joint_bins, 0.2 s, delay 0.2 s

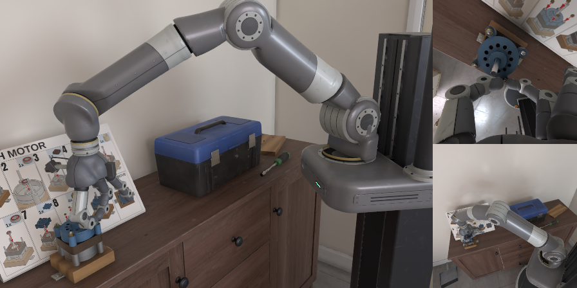R joints -18 45 -14 76 -8 71 90, 711 108 114, 0 0 -100, -30 -95 0, 3, tips 0 -15 158, 30 119 162, 0 11 160, -30 118 162. Torso joints 723. Base. Camera 473 915 555, -7 -95 -31, -100 8 -3

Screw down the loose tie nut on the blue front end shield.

138 126 145 128 114 126 63 11 128 128 128 128 128 128 128 128 128 128 128 128 128 128 128 128
